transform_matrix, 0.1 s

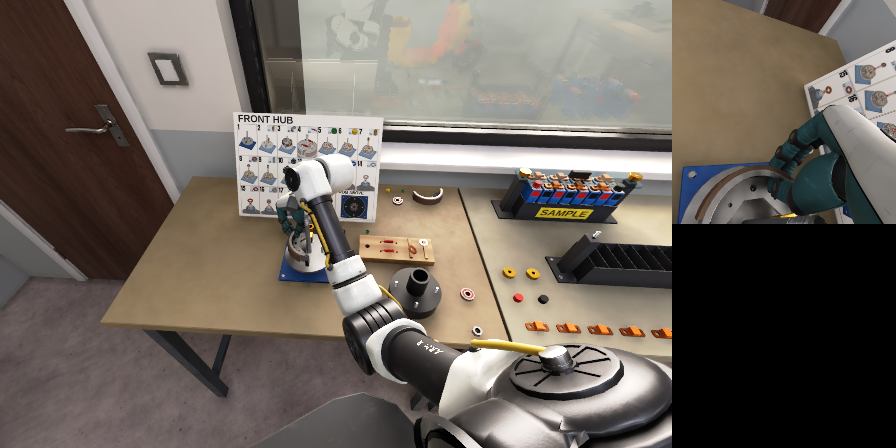R 563 -171 94, -10 9 -99, 88 48 -5, 4, tips 14 35 125, 21 54 126, 6 55 125, -10 43 56, -22 42 51. Base. Head -27 46. Camera 69 -40 653, 61 -31 -73, -45 -89 0
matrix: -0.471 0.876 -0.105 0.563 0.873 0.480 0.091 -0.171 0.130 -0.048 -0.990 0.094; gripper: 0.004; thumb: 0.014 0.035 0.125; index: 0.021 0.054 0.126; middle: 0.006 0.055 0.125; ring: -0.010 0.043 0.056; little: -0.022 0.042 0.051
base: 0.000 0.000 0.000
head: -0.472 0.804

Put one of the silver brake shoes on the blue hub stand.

matrix: -0.470 0.875 -0.114 0.564 0.875 0.479 0.074 -0.170 0.120 -0.065 -0.991 0.093; gripper: 0.000; thumb: 0.019 0.056 0.117; index: 0.020 0.039 0.119; middle: 0.006 0.049 0.123; ring: -0.010 0.043 0.055
